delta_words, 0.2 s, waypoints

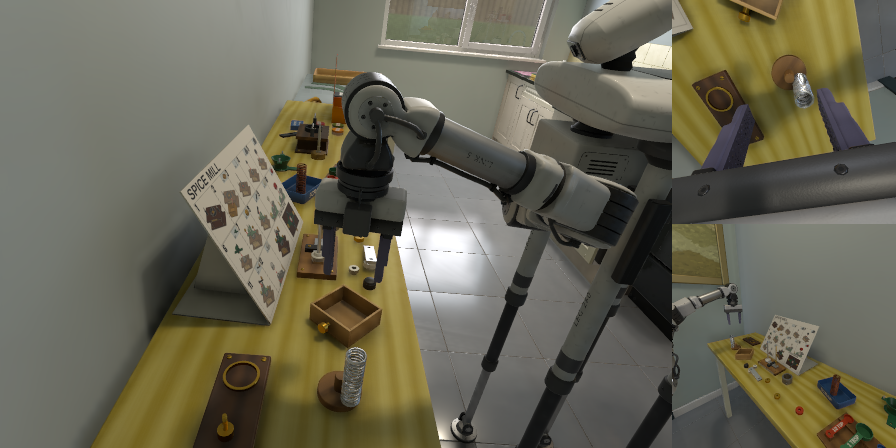R 51 326 479, 1 100 1, 99 -1 -16, 60. Camera 1402, 4 48 88, 100 -8 0

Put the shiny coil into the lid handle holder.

R right 6 down 26 near 39 tipaway 0
